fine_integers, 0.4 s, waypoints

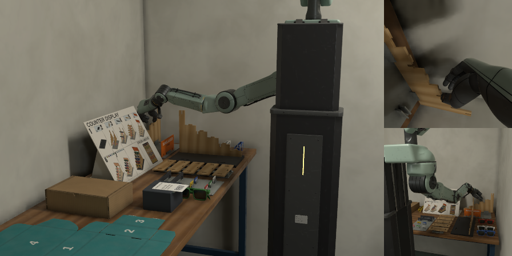R 370 838 158, 74 7 -67, -4 100 5, 20, tips 19 36 148, 30 75 150, 8 75 149, -13 48 79. Base. Camera -1967 -140 656, 93 30 -21, 30 -95 -1
37048,83762,15754,-211,23051,819,1986,1948,3647,14844,3024,7545,15026,835,7541,14946,-1347,4807,7945,0,0,0

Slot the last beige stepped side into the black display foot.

37025,83693,11707,-239,23049,807,1982,1964,3654,14845,3022,7549,15024,837,7536,14948,-1345,4807,7955,4,0,0
